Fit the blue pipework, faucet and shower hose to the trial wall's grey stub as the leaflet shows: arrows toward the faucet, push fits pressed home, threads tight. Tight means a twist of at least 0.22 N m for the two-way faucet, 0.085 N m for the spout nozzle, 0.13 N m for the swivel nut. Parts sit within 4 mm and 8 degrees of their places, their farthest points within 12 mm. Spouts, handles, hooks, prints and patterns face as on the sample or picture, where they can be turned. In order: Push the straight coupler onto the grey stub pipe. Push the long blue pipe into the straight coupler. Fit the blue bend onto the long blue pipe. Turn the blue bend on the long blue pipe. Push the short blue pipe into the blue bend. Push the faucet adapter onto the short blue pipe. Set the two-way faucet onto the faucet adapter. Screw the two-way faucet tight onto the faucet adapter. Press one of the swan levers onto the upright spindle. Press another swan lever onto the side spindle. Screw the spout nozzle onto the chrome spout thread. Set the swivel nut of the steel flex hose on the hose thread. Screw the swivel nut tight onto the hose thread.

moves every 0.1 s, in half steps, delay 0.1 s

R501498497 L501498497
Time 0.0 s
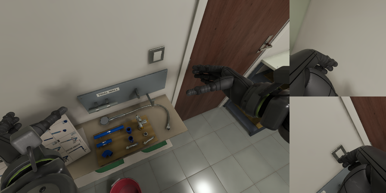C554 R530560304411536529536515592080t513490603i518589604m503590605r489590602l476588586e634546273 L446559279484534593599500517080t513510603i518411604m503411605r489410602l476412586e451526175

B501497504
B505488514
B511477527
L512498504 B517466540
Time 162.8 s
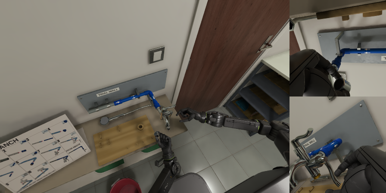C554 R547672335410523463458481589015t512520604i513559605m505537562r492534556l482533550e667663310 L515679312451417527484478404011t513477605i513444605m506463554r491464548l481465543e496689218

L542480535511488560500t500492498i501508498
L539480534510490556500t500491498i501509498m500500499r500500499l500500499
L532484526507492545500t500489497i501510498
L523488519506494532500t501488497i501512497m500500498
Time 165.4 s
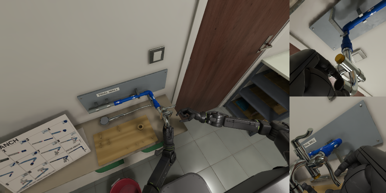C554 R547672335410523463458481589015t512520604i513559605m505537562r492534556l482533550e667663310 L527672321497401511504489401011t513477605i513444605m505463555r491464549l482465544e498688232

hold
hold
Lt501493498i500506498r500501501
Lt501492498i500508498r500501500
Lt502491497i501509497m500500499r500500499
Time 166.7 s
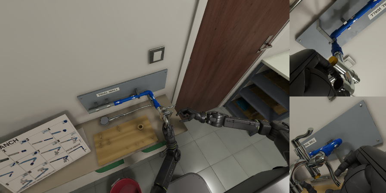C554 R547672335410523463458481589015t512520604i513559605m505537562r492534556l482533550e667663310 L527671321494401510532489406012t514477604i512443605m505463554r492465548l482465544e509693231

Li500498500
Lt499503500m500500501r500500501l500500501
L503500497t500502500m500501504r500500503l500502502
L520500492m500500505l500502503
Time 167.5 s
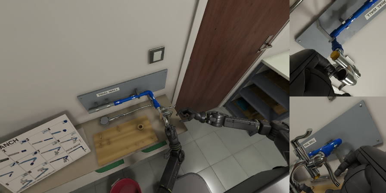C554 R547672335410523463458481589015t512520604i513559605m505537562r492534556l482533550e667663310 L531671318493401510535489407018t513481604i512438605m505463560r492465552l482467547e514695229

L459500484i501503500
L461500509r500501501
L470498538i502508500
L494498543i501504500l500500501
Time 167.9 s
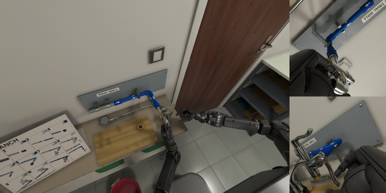C554 R547672334410523463458481589015t512520604i513559605m505537562r492534556l482533550e667663310 L525671318494401510535489407018t513482604i513439605m505463562r492465554l482468549e511694226

L520498533i499500500r500501501
L536498520i499499500
L539498512t498498500
L539498484t495495500i500499500
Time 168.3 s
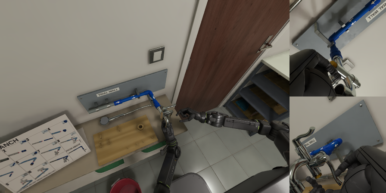C554 R547672334410523463458481589015t512520604i513559605m505537562r492534556l482533550e667663310 L527671324493401509535489407023t517487605i512440605m505463562r492466555l482468550e513694232

L531498459t495493500
L507498452t498496500
L479498463t500499500
L462500474t501501500r500500501
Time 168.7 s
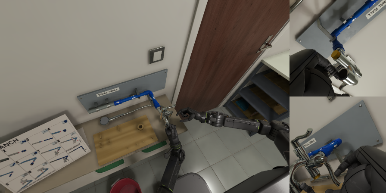C554 R547672335410523463458481589015t512520604i513559605m505537562r492534556l482533550e667663310 L531671319493401510535488407017t511481605i512439605m505463562r492466555l482468550e515695229

L459500484
L461500511t501501500i501505500
L470500538
L493498542
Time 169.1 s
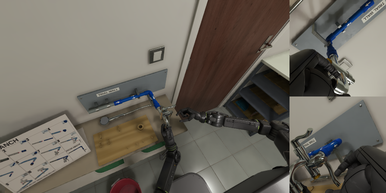C554 R547672335410523463458481589015t512520604i513559605m505537562r492534556l482533550e667663310 L525671318494401510535489407018t512482605i512438606m505463562r492466556l482468550e511694226

L519498531i500501500
L536498520
L539498512i500499500
L540498486t495495499
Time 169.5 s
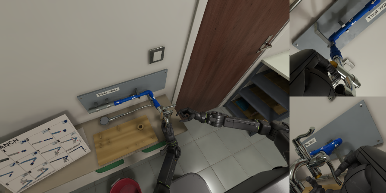C554 R547672334410523463458481589015t512520604i513559605m505537562r492534556l482533550e667663310 L527671324493401509535489407023t517487605i513440606m505463562r492466556l482468550e513694232

L531498459
L507498452
L479498463t500499500
L462500474t501500500
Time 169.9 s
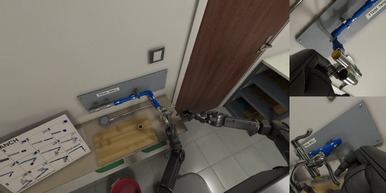C554 R547672335410523463458481589015t512520604i513559605m505537562r492534556l482533550e667663310 L531671319493401510535488407018t512481604i512438606m505463562r492466556l482468550e515695229

L459500484t501501500
L461500511i501505499
L468500539i501507499
L493498542
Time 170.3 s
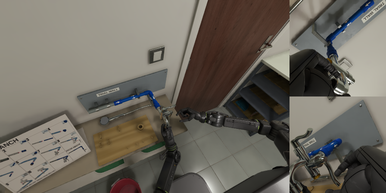C554 R547672335410523463458481589015t512520604i513559605m505537562r492534556l482533550e667663310 L525671318494401510535489407018t513482604i512438605m505463562r492466556l482468550e511694226

L519498531i500501500
L536498520i500499500
L541498511t498498500
L540498486
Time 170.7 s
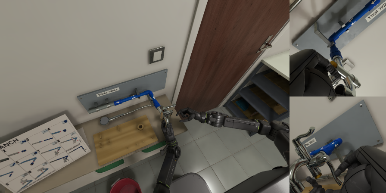C554 R547672334410523463458481589015t512520604i513559605m505537562r492534556l482533550e667663310 L527671324493401509535489407023t517487605i513440605m505463562r492466556l482468550e513694232

L531498459t496493500
L507498452
L479498463t500499500
L462500476
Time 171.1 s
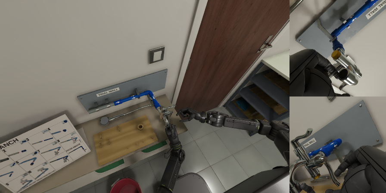C554 R547672335410523463458481589015t512520604i513559605m505537562r492534556l482533550e667663310 L531671319493401510535488407017t512481605i513439605m505463562r492466556l482468550e515695229

L457500485t501501500
L461500509i501505500
L469500536i501507500
L494498543
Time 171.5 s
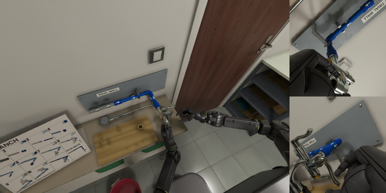C554 R547672335410523463458481589015t512520604i513559605m505537562r492534556l482533550e667663310 L525671318494401510535489407018t513482605i513438605m505463562r492466556l482468550e511694226

L520498533i500501500
L536498520i500499500
L541498511
L539498484t495496499
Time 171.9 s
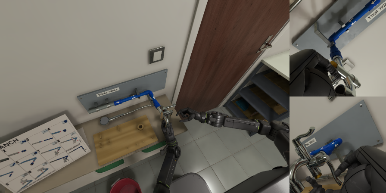C554 R547672334410523463458481589015t512520604i513559605m505537562r492534556l482533550e667663310 L527671324493401509535489407023t517487605i513440605m505463562r492466556l482468550e513694233

L531498459t495493499
L507498452
L479498463t500499500
L462500476
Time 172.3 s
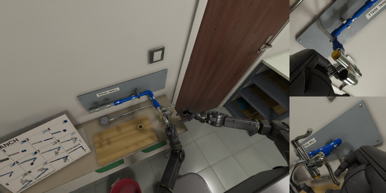C554 R547672335410523463458481589015t512520604i513559605m505537562r492534556l482533550e667663310 L531671319493401510535488407017t512481604i513439606m505463562r492466556l482468550e515695229

L457500485t501501500
L461500509
L467500537i501506499
L493498542
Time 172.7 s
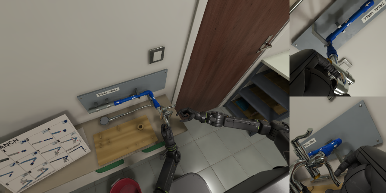C554 R547672335410523463458481589015t512520604i513559605m505537562r492534556l482533550e667663310 L525671318494401510535489407019t512482604i513438606m505463562r492466556l482468550e510694226

L519498531i500501500
L536498520
L541498511i500499500
L542498485t495497500
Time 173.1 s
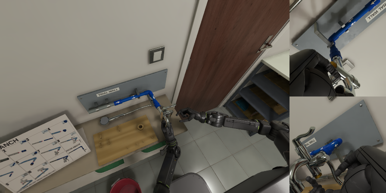C554 R547672334410523463458481589015t512520604i513559605m505537562r492534556l482533550e667663310 L527671324493401509535489407020t519484605i513440605m505463562r492466556l482468550e513694233

L537498459t491496500
L524498458
Lt499499500
hold
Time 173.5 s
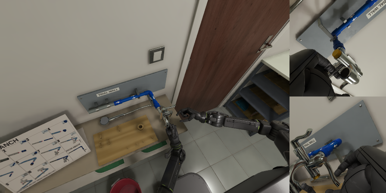C554 R547672335410523463458481589015t512520604i513559605m505537562r492534556l482533550e667663310 L533671319493401510535488407017t511481605i513439605m505463562r492466556l482468550e515695229

Lt501501500
hold
L499500496
L484500493
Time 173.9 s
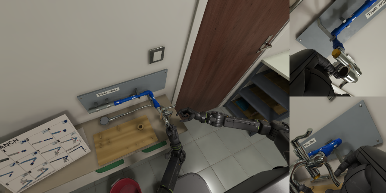C554 R547672335410523463458481589015t512520604i513559605m505537562r492534556l482533550e667663310 L533671319494401510535489407018t512482605i513439605m505463562r492466556l482468550e515695229

L470500489
L461498483
L458500482500502500500
L470500489499512498500i501503500
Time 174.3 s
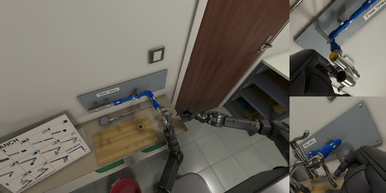C554 R547672335410523463458481589015t512520604i513559605m505537562r492534556l482533550e667663310 L529671317494401510534489407020t512482605i511436605m505463562r492466556l482468550e513695227

L485498495500526500500
L500498504500538500500i501507500
L506498510502546499500i501507500
L507498512502550499500
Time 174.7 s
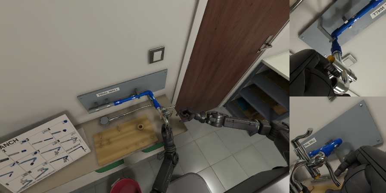C554 R547672334410523463458481589015t512520604i513559605m505537562r492534556l482533550e667663310 L526671317495401511519488402019t512482605i513437606m505463562r492466556l482468550e506693225

L510496513500550500500t501497500i500503500
L509496512501548502500t500495500i499500499
L510496509501542502500i498498499
L507498506501528502500t500496500
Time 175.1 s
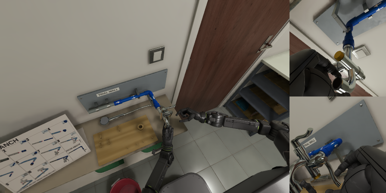C554 R547672334410523463458481589015t512520604i513559605m505537562r492534556l482533550e667663310 L527671320498401511490489401015t513479605i513439605m505463562r492466556l482468550e497689228

Lt500496500
Lt501500500
Lt501492498i501509499r500500499
Lt502479493i503521495m500500498r500500498l500500498
